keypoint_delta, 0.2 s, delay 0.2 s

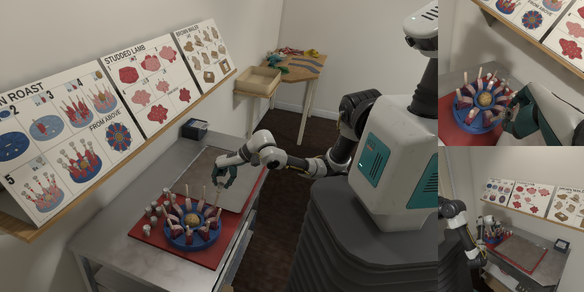R 25 690 814, -19 98 -10, -97 -17 16, 14, tips 15 24 124, 16 62 125, 7 45 62, -10 43 55, -22 42 50. Base. Camera 884, 2 54 84, 100 -3 0

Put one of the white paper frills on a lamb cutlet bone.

R483511501509499499536508494t501509498i501492498m500500500r500499500l501500500 B500500500
